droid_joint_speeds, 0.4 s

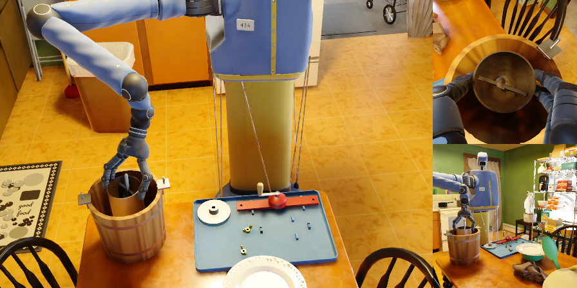R joints 103 66 -118 126 -67 -43 -101, 717 -453 245, 57 -24 -79, -39 -92 0, 104, tips 0 -65 177, 15 61 178, -15 61 178. Torso joints 782. Base. Camera 1951 -16 1436, -77 -8 -63, -6 100 -5

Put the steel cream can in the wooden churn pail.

[-0.16, -0.01, -0.02, -0.07, 0.19, -0.11, -0.12, 0.42, 0.000, 0.000, 0.000, 0.000, 0.000, 0.000, 0.000, 0.000, 0.000, 0.000, 0.000, 0.000, 0.000]
